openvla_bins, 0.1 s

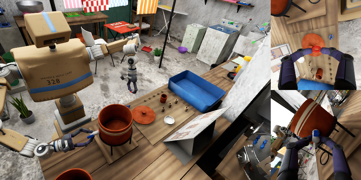R -245 248 799, 91 -26 32, 20 96 21, 14, tips 0 -15 145, 0 15 146. L -24 19 1049, -2 92 40, -50 -36 79, 20, tips 0 20 130, 0 -17 131. Base. Camera 907, 9 -75 -65

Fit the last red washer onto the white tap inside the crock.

128 128 128 128 128 128 0 128 128 128 128 128 128 119 126 112 121 120 135 12 128 128 128 128 128 128 128 128 128
